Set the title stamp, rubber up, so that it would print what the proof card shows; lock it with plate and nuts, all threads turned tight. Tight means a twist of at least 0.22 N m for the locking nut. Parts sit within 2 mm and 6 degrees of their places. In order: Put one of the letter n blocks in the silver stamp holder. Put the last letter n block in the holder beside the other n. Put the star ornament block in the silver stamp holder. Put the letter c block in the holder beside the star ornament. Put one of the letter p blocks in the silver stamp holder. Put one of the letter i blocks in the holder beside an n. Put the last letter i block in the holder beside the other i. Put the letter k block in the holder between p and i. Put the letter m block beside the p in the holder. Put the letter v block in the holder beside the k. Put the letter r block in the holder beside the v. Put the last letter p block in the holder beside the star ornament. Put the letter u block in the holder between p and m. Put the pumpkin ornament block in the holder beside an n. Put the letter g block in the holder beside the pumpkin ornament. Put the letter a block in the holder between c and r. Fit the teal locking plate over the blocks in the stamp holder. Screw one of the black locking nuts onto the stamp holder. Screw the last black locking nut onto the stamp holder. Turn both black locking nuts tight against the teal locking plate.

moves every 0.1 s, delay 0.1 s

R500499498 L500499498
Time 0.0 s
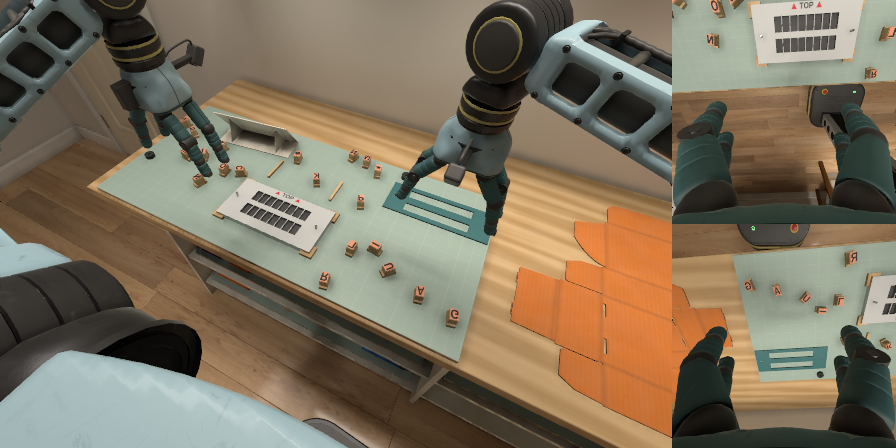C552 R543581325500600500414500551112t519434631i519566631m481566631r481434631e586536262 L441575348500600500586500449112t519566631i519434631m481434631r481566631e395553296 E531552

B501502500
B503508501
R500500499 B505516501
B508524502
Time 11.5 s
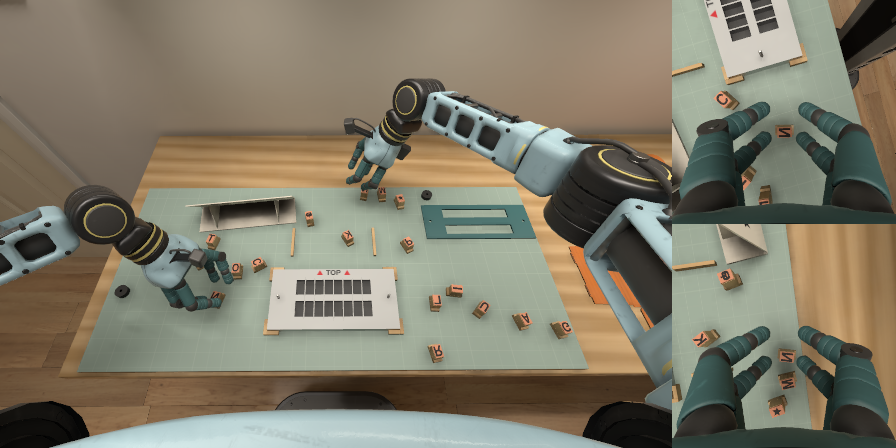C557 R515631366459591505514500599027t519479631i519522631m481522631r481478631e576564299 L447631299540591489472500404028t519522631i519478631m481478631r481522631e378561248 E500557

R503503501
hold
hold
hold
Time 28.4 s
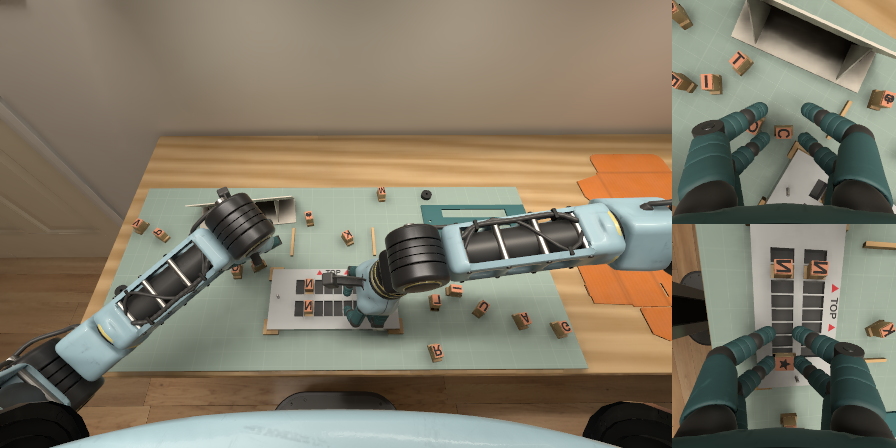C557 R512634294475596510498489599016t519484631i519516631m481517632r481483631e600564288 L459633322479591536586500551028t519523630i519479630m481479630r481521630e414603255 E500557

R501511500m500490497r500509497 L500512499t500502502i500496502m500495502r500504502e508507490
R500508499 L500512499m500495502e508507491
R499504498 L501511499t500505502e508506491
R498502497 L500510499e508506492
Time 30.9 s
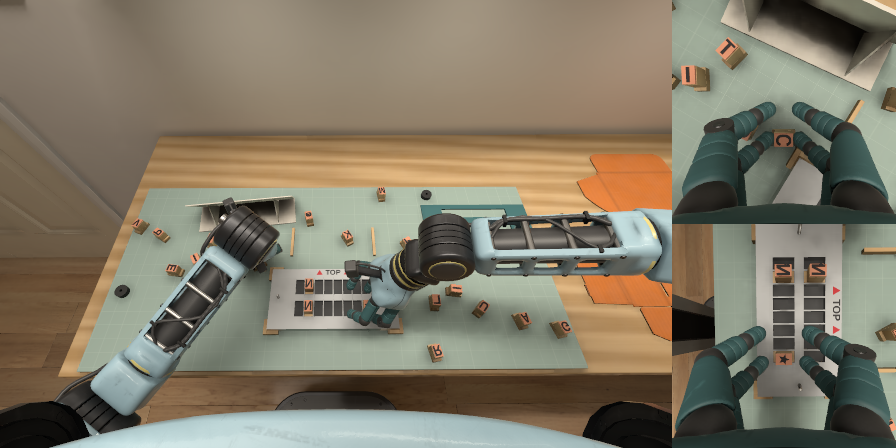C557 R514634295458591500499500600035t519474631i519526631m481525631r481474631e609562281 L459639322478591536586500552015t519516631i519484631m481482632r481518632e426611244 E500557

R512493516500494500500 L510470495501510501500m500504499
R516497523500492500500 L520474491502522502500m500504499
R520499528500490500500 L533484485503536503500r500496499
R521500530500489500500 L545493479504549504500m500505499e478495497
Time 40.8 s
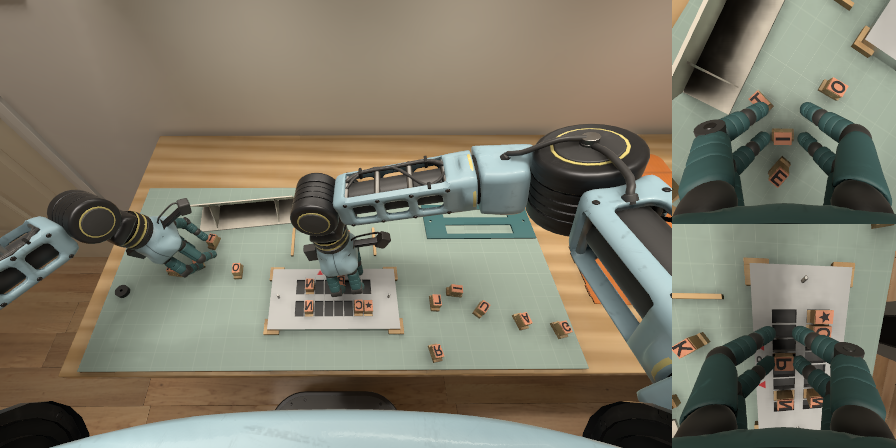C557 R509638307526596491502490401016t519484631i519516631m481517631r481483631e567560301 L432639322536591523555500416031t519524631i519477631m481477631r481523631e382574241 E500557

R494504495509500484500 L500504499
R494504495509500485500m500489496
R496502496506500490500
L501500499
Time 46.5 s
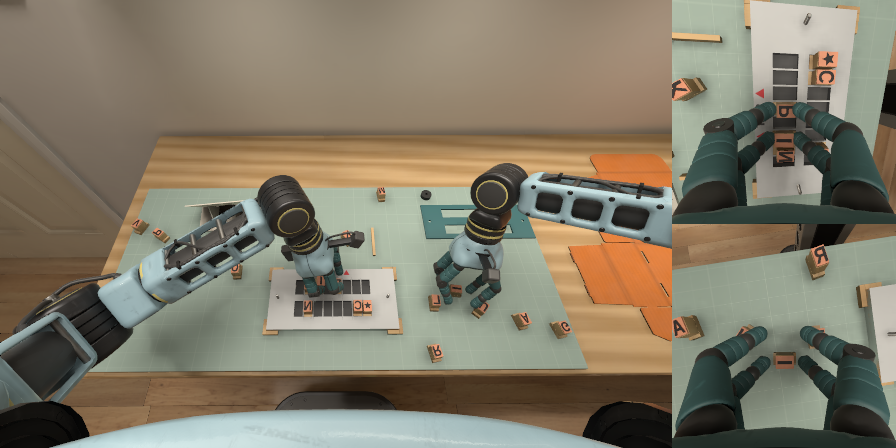C557 R561640301494591458401499513032t519476631i519524631m481524631r481477631e614557276 L499639307528596492502491400015t519516631i519485631m481483631r481517631e420598272 E500557

L493504495509500485500
L495503496506500490500r500489497
L497501498
Lm500510497
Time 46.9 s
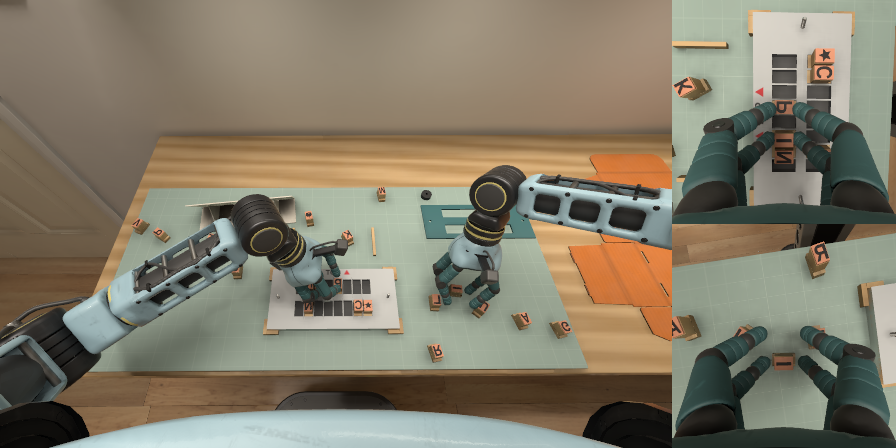C557 R561641301494591458401499513032t519476631i519524631m481524631r481477631e614557276 L497640306541591500501499400015t519516631i519485631m481483631r481517631e412599264 E500557

R500500499
hold
Rt500504500i500496500m500495500r500504500 Lt500506500i500493500m500504497r500495497
R499500499 Lt500511500i500489500m500498498r500502497
R500501499t500504500m500495500 L500499499m500496498r500504497
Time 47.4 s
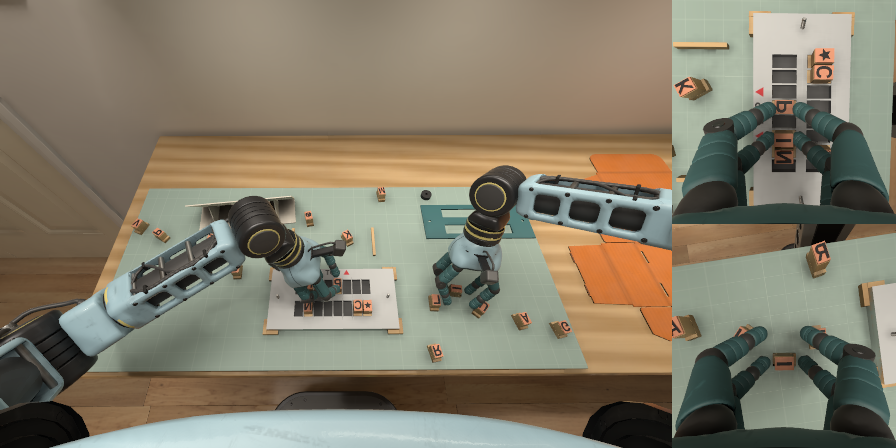C557 R561641301494591458401499513031t519476631i519524631m481523631r481477631e614558276 L497640306542591500501500400017t519517631i519483631m481483631r481517631e411599263 E500557

Rt500504500i500496500m500495500r500504500 L500498499m500495499r500505498
R500500499t500504500i500496500r500504500 L500497499m500494500r500506500
L499495499m500494501r500506502
Rm500496498r500503499 L499491499r500505502
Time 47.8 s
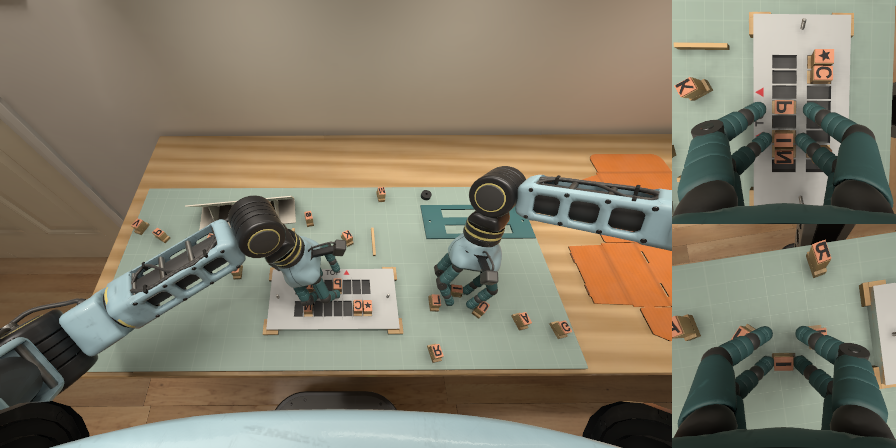C557 R561641301494591458401499513021t519482631i519519631m481518631r481481631e614558276 L497639306542591500501500400037t519527631i519474631m481478630r481521629e411599263 E500557

R499495499t500505498i500491497m500488496r500510497 L499484499m500497501
R499490499t500509496i500485494m500481492r500517493 L500478500
R499482499t500509496i500486494r500517493 L502479503500498500500
R498476499500502500500t500505498i500492496m500484493r500516493 L504484507500496500500
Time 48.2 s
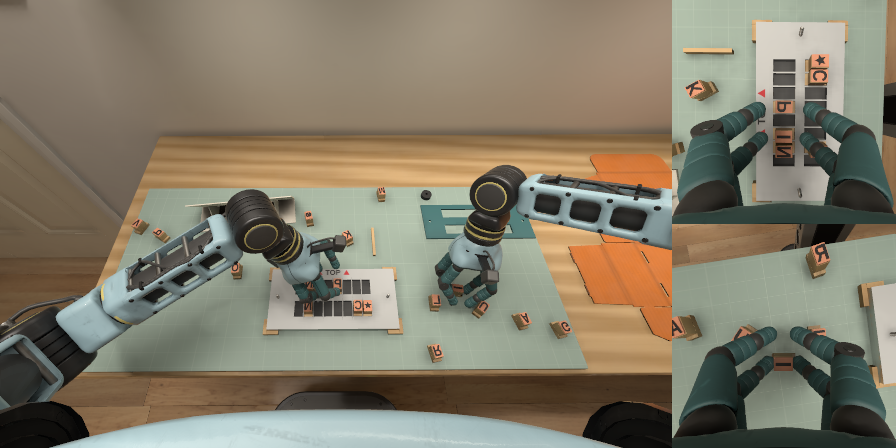C557 R561640301494591458401499513008t519487629i519511628m481516631r481482631e614557276 L497635306542591500501500400037t519527631i519474631m481474631r481526631e411598264 E500557

R490471498499507500500t500499500i500499500m500486494r500513495 L507490514500493500500
R477471496498513501500t500493504i500511506m500501501r500502501e501491501 L510495520500490500500
R458478495497524503500e497496505 L513498526500487500500
R439487493496535505500e494501508 L515499530500485500500
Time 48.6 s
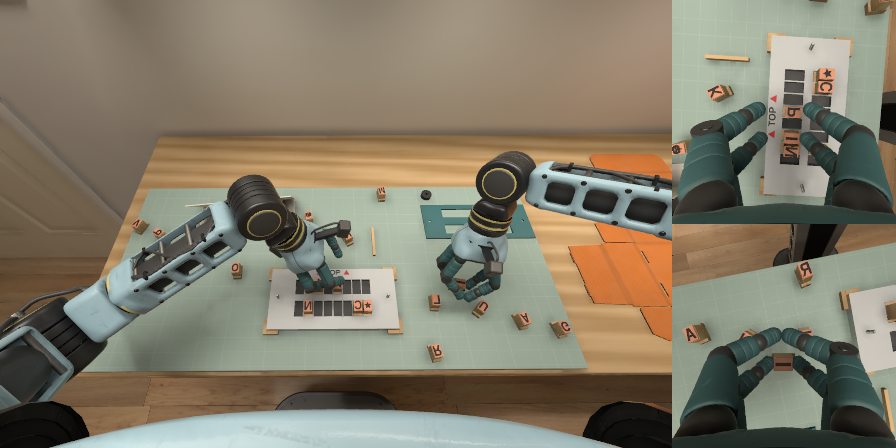C557 R559633300492591458402499518000t519490628i519505626m481516631r481482630e616555275 L499631309542591502506500400037t519527631i519474631m481474631r481526631e414598267 E500557

R422495491496546507500t500498501i500505501e492507509 L516500532501484500500
R411498489496554508500i500502500m500498499r500504499e489512510 L516499533501483500500
R405499488497558509500e488513511 L516499533501483500500
R404498487499559510500m500497499e481514516 L516499533501483500500
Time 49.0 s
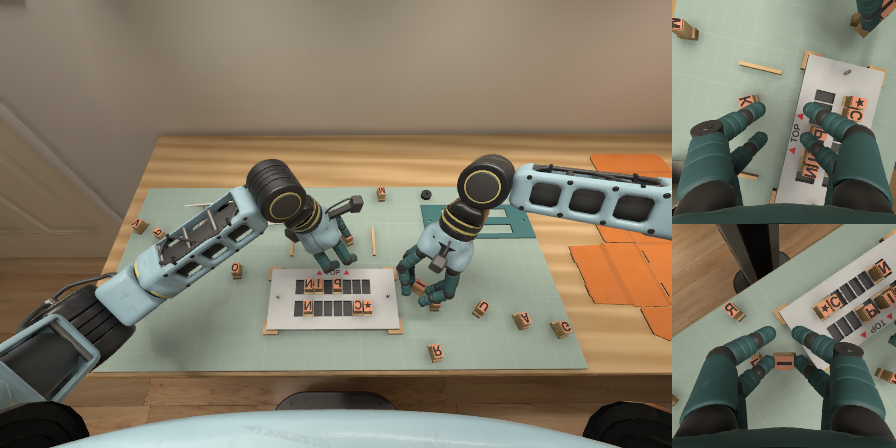C557 R535629298468588465421496562015t519484631i519516631m481518632r481482632e613556278 L504631321540591510525499403037t519527631i519474631m481474631r481526631e422598272 E500557

R409497487500555511500r500504499 L515500531501484500500
R417497487501549511500m500496499 L513500527501485499500
R433499488501539510500 L510502521501488499500
R450502491502529508500m500495499 L507504515501492500500
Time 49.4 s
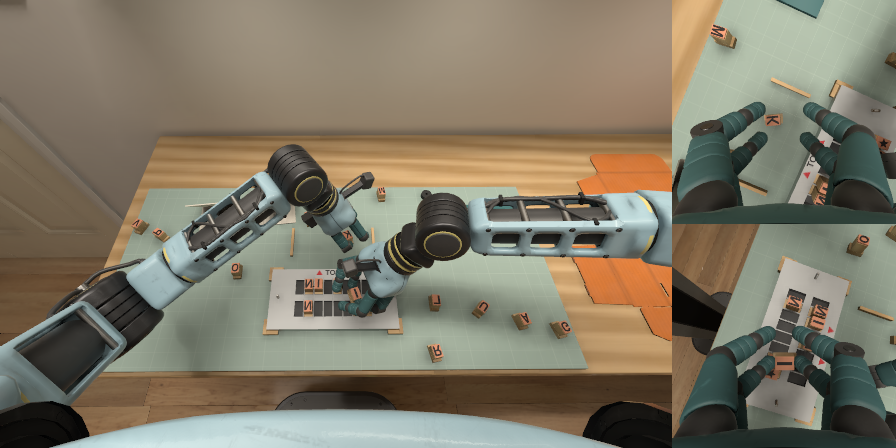C557 R505629295447585493473492596016t519484631i519516631m481518632r481483632e605561284 L510631332538591517542499409037t519527631i519474631m481474631r481526631e430598276 E500557

R470502495502517506500m500495498r500504498 L504504509501495500500
R486502497
R495501499501503502500m500494498r500505498
hold
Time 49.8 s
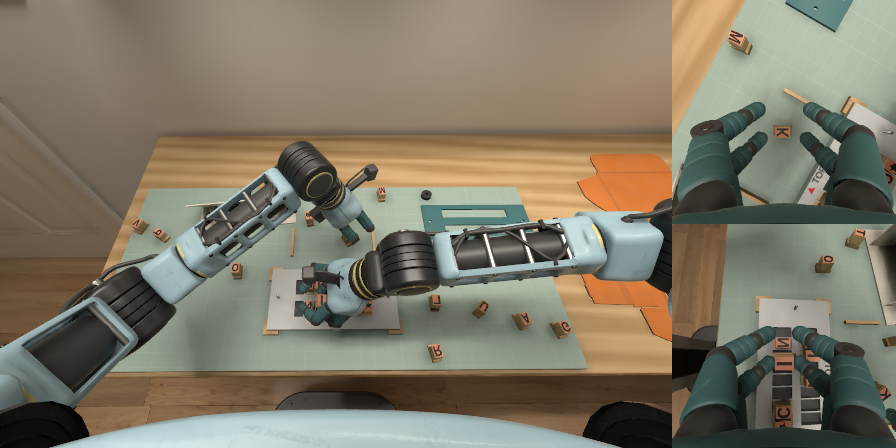C557 R493630294442581507498490599016t519484631i519516631m481518632r481483632e599569286 L512632336537591520549500413037t519527631i519474631m481474631r481526631e434597277 E500557

R499500499
Rm500494498
Rr500506498
Rm500493498
L500499499
hold
Rm500493498
Rr500507498 L500499499
hold
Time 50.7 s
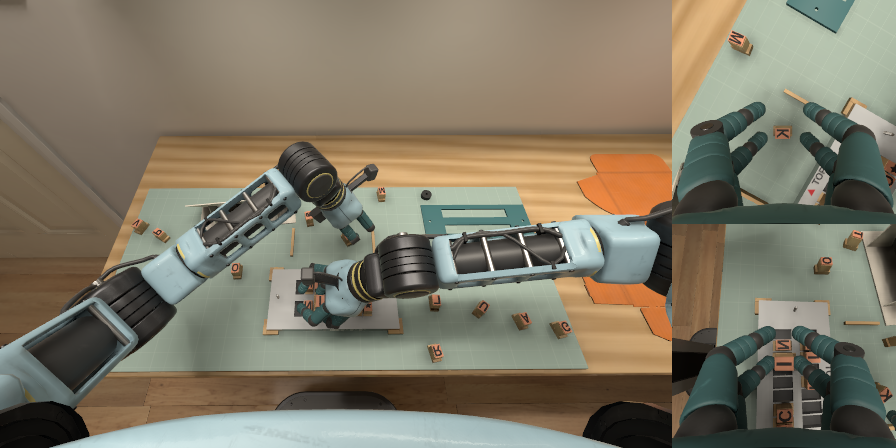C557 R492630294441580509500489599016t519484631i519516631m481517631r481483631e599570286 L512632337537591521549500413037t519527631i519474631m481474631r481526631e434597277 E500557

Rm500492498
L500499499
R499503499 L500500499t500498500i500503500m500503500r500497500
R498510500r500508498 L500502499t500492498i500512497m500512497r500488497
R498515501 L499506499t500497499i500505499m500505499r500495499
R498516501 L499509499t500491498i500513497m500513497r500487497
R499514500m500492497 L499512499t500502502i500495502m500495502r500505502
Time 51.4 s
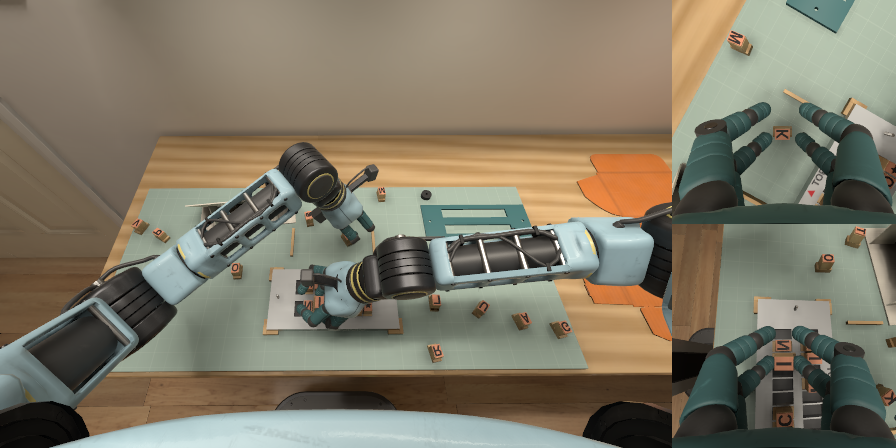C557 R491633294441580509500489599016t519484631i519516631m481517631r481483631e598571286 L512633337537591521549500413025t519522630i519480629m481481629r481519629e434598277 E500557

R499510499m500491497r500509497 L499512499
R500506498 L499512499t500505501r500508502
R502503497 L499511499t500502500
R502502497499501498500 L499510499
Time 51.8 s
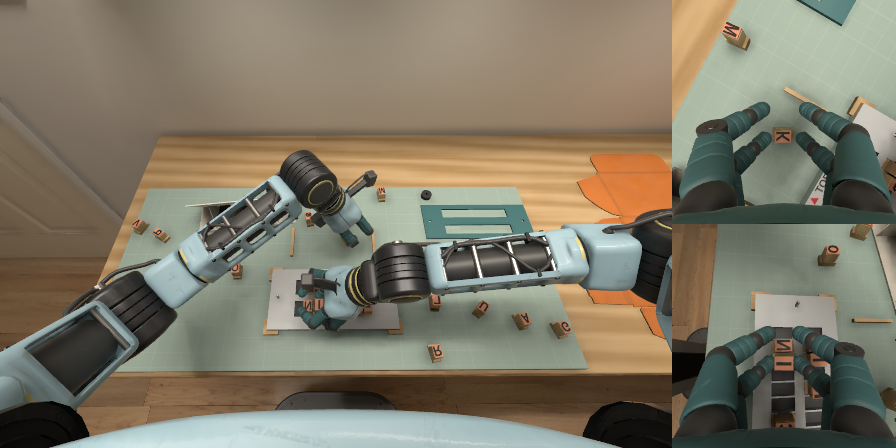C557 R491636294441580509500489599016t519484631i519516631m481517631r481483632e597573285 L512637337537591521549500413030t519523631i519477631m481477631r481522631e434598276 E500557

R500503498497501493500 L499508499
R496505501494500489500e479492518 L500506499
R493507503491500484500r500510496 L500504499
R492506503491500485500m500490497
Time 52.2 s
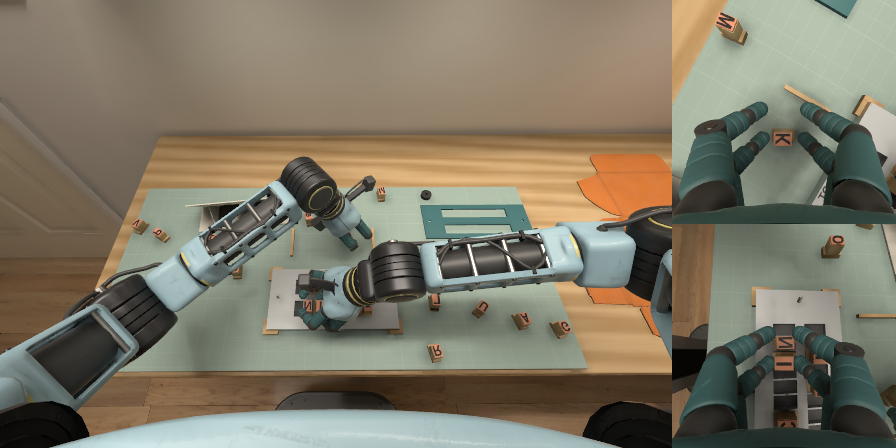C557 R491637294444583508500491600016t519484631i519516631m481517631r481483631e595573288 L511640337537591521549500413032t519524631i519476631m481476631r481524631e434599275 E500557

L499501499
hold
hold
hold
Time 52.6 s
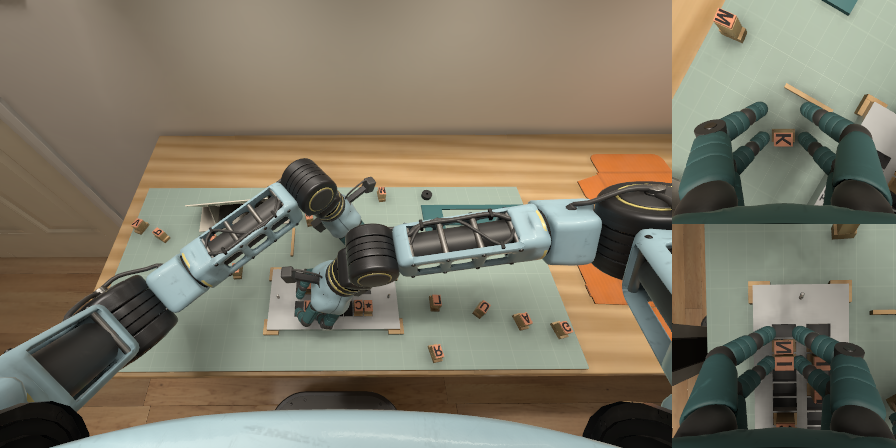C557 R490639295457590500499500600016t519484631i519516631m481517632r481483631e588570292 L512641336537591521549500413032t519524631i519476631m481476631r481524631e434599275 E500557

R500500500m500489496
hold
hold
hold
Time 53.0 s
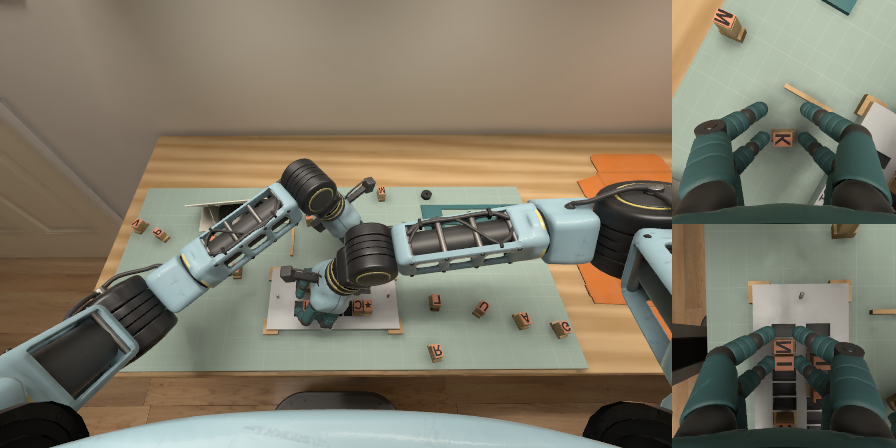C557 R490639295457590500499500600016t519484631i519516631m481517631r481483631e587570293 L511641337537591521550500413032t519524631i519476631m481476631r481524631e434599275 E500557

R500499499t500494500i500506500m500495497r500504497
Rt500490500i500510500m500501497r500499498
R500498499m500502497r500497498
R500497499m500504498r500497499
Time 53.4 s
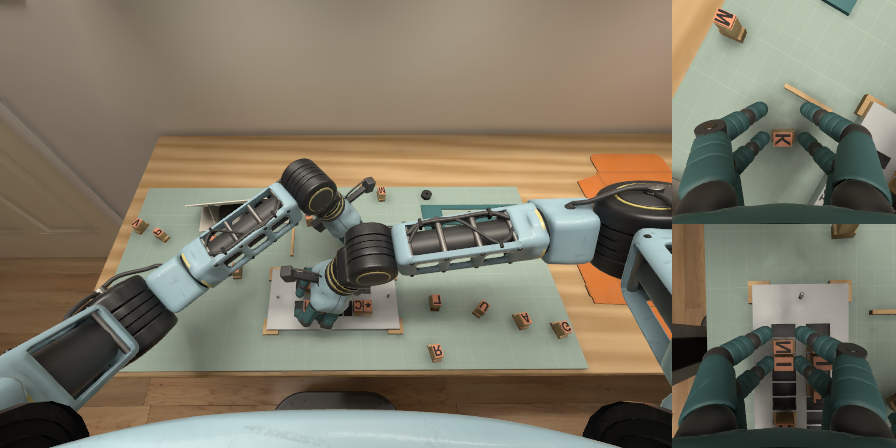C557 R490639295457590500499500600025t519479631i519520631m481517630r481482630e587570293 L511641337537591521549500413032t519524631i519476631m481476631r481524631e434599275 E500557

R500495499m500504499r500496499
R500492499m500506502r500495501
R500485499m500505503r500495502
R501477498m500504502r500496502
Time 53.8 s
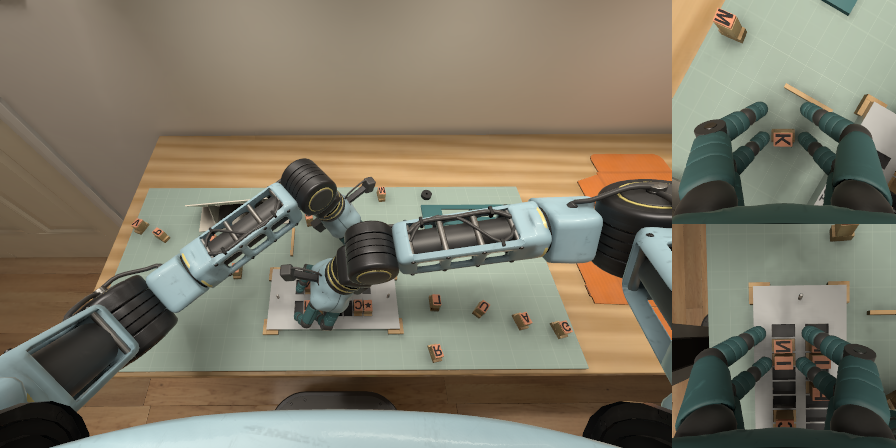C557 R490638295457590500499500600035t519474631i519526631m481522629r481478629e587570293 L511641337537591521549500413032t519524631i519476631m481476631r481524631e434599275 E500557

R510468499
R523465500
R544474502e542478482
R563485504e557476468
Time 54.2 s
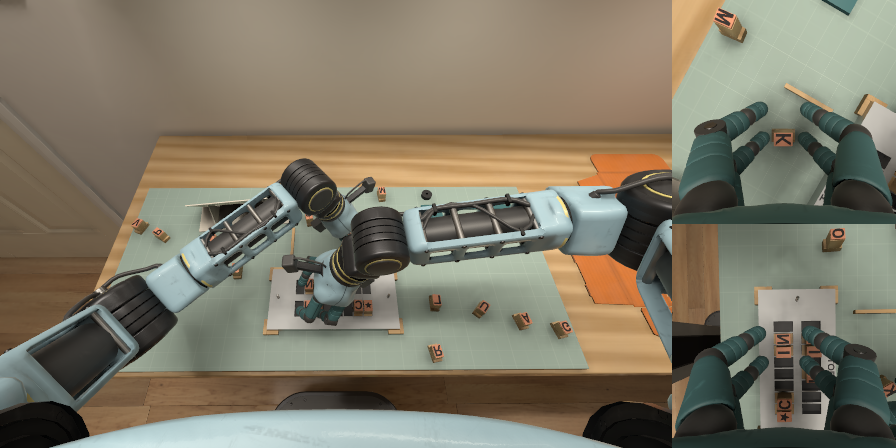C557 R493629295457590500499500600036t519474631i519526631m481525631r481474631e592566292 L512641337537591521549500413032t519524631i519476631m481476631r481524631e434599275 E500557

R582495504
R594499505
R601500505500500499500
R603500505 L500499499
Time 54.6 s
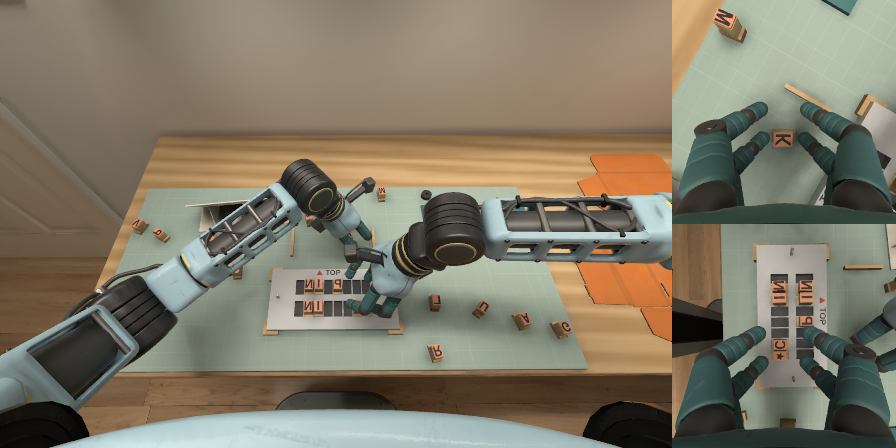C557 R517625297457590500499500600036t519474631i519526631m481525631r481474631e613558278 L511641336537591521549500413032t519524631i519476631m481476631r481524631e434599275 E500557

R603500505
R602500505
R596500505
R587500504
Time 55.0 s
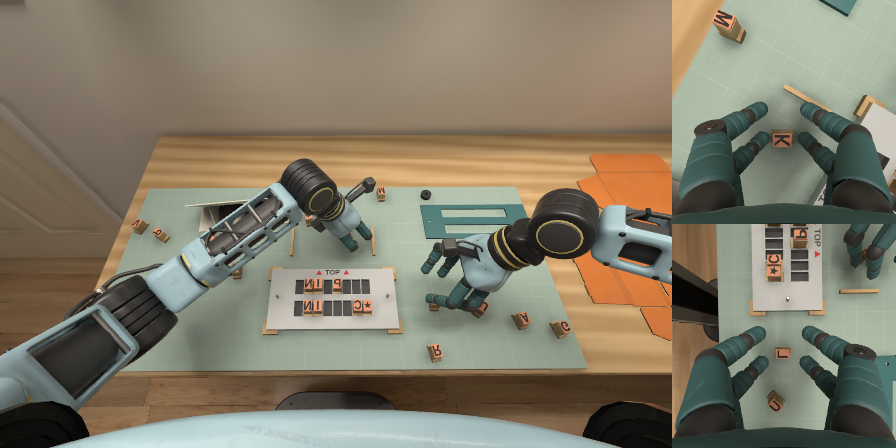C557 R546625299457590500499499600036t519474631i519526631m481525631r481474631e627551250 L511641337537591521549500413032t519524631i519476631m481476631r481524631e434599275 E500557

R569500503
R550500501
R529500501
R514500500
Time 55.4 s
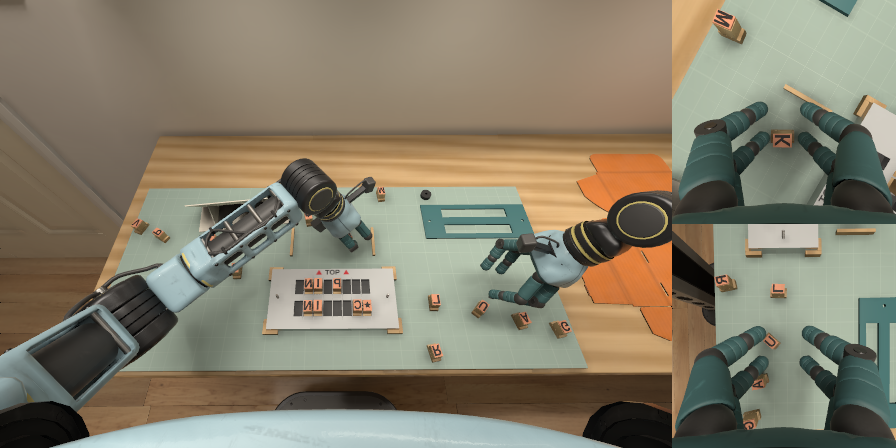C557 R575625301457590500499499600036t519474631i519526631m481525631r481474631e629547237 L511641337537591521549500413032t519524631i519476631m481476631r481524631e433599275 E500557

hold
hold
hold
hold
R493500505t500503499i500496499m500497499r500504499 L499500499t500495500i500506500m500506500r500495500
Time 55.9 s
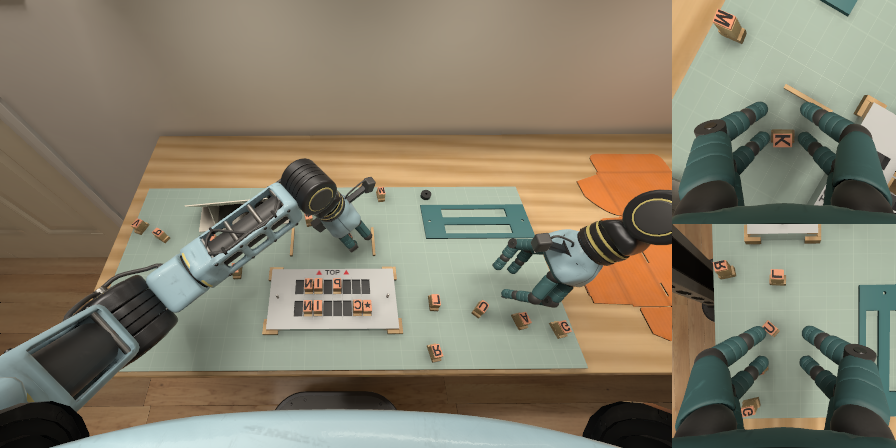C557 R579625301457590500499500600036t519474631i519526631m481525631r481474631e630546236 L511641337537591521550500413032t519524631i519476631m481476631r481524631e434599275 E500557

R487501513500499500500t500509497i500486496m500487496r500514496
R477502526t500503499i500495499m500496499r500505499 Lt500495500r500495500
R467503538500498500500t500509498i500486496m500486496r500514496 Lt500495500i500505500m500505500r500495500
R458504548500498500500t500500501i500499501m500499501r500502501e486513563 Lt500495498i500509497m500509497r500492497
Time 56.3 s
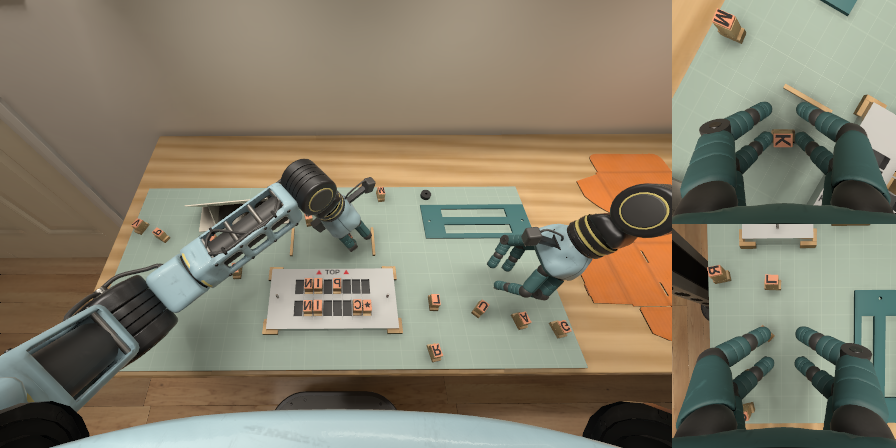C557 R576626305457590499499500600022t519480629i519518629m481518629r481482629e629548241 L511641337537591521550500413022t519519631i519481631m481481631r481520631e433599275 E500557

R452505555500497500500t500506499i500490498m500491498r500509498e478511571 Lt500498500i500502500m500502500r500497500
R449505559t500495502i500508503m500508503r500491503 L499496499t500496499i500508497m500509497r500492497
R447505561501498499500 L499490499t500492497i500512495m500516494r500485494
R446504561502498499500 L499482499i500514494m500517493r500483493
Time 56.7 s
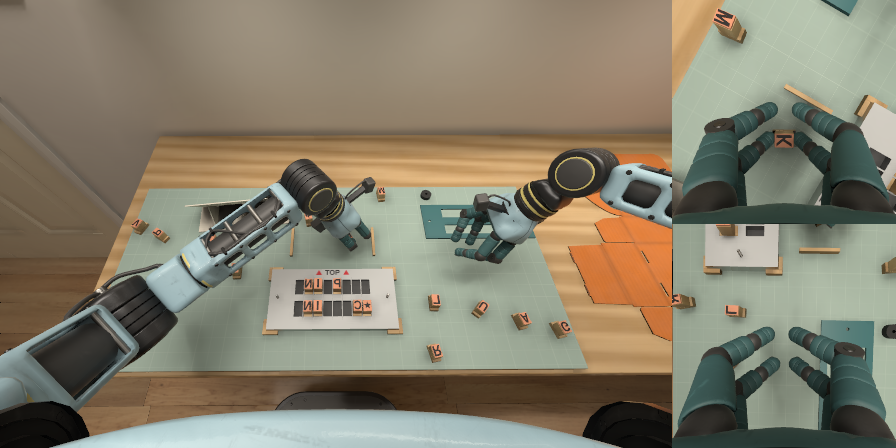C557 R563628320457590497496501600013t519483629i519512629m481513628r481488629e623552263 L511641337537591521550500413013t519515630i519486630m481483631r481518631e433599275 E500557

R446504561502497500500 L499475497500501500500t500504501i500494502m500501500r500499500e497493508
R446504561 L496471486498506501500t500507503r500499501
R447504560501498500500 L492472471495514503500
R450503556501498500500 L485480448492526506500r500497500
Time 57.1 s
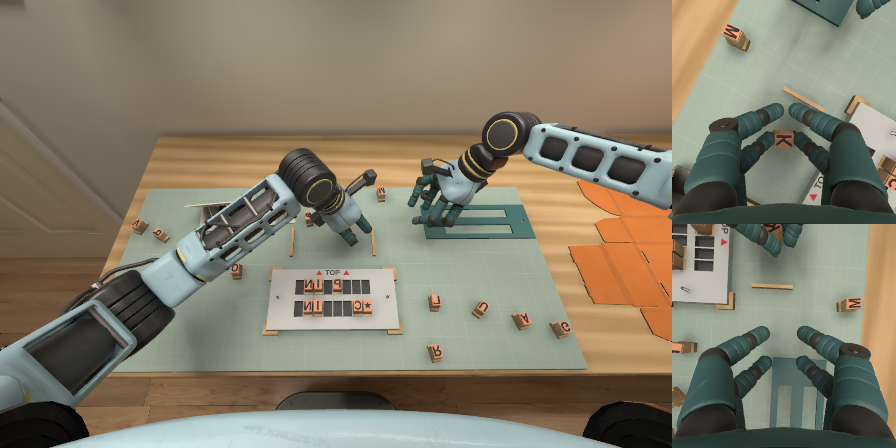C557 R546630340458591496493501600027t519478631i519521631m481521631r481478631e607557284 L511635336537591521549500413004t519512629i519492628m481483631r481518631e432598277 E500557

R454501550502498500500 L479490429489536509500
R464502539 L479501429489536509500r500496499
R474504528502499500500 L483507442491529508500m500503499r500496499
R486504516 L490507464494518505500
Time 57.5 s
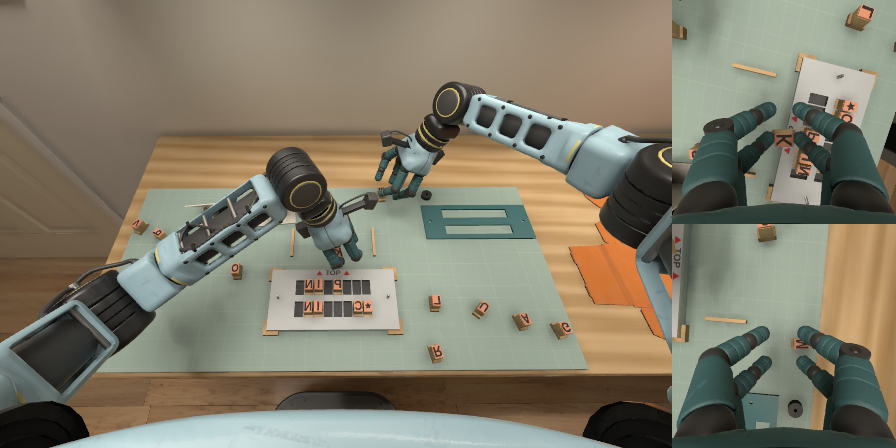C558 R531631359458590495490501599027t519478631i519521631m481522631r481478631e585561296 L507629319534594503522495403015t519516631i519485631m481482632r481518632e426597275 E500557

Lr500495499
R498501502 Lm500504499
hold
Lr500495498
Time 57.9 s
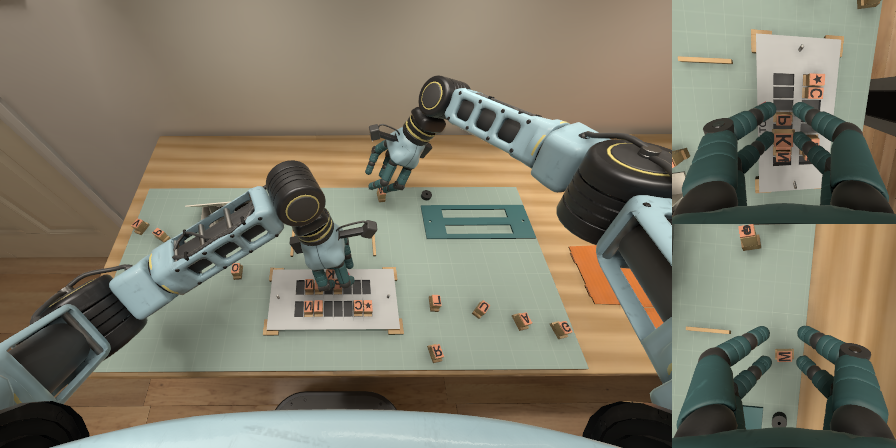C557 R526632365458590495489500599027t519478631i519521631m481522631r481478631e578562299 L504631307528596491502490401015t519516631i519484631m481482632r481517632e425597274 E500557

Lm500505498
hold
Lr500495498
R501499498 Lm500506498
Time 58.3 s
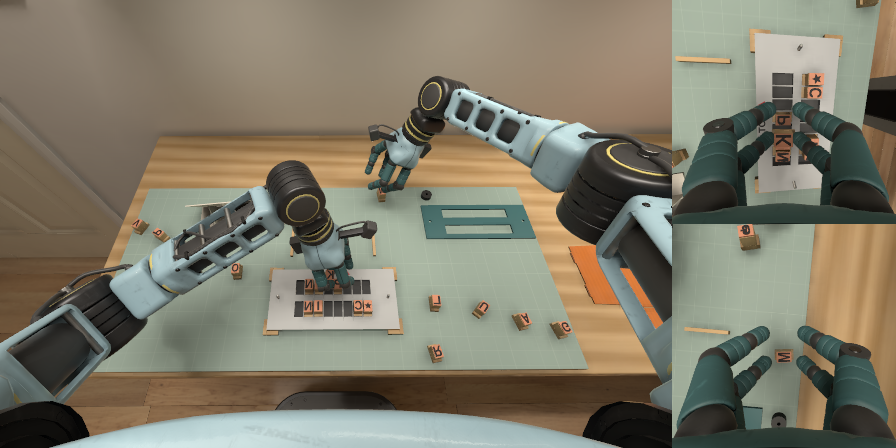C557 R525632365458590496489500599027t519478631i519521631m481522631r481478631e578562299 L503631307528596490502489401015t519516631i519484631m481482631r481517631e425597274 E500557

hold
Lr500494498
Lm500507498
hold
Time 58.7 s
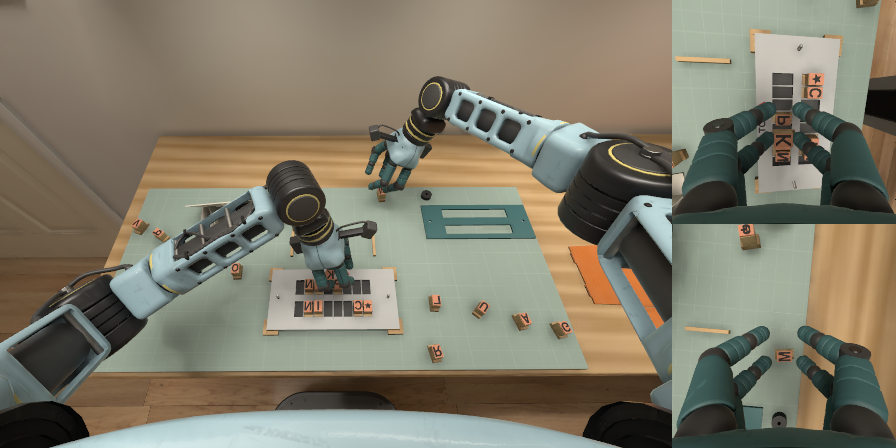C557 R526632365458590496489500599027t519478631i519521631m481522631r481478631e578562299 L503631307528596490502489401015t519516631i519484631m481482631r481517631e425597274 E500557

hold
R500501498t500498500i500503500m500502500r500498500 L499507498m500507498
R500504498 L499513497
R500508498i500502500m500502500 L498517497m500508498
R499510499 L498515498r500493497
R499511499500499499500 L498511498
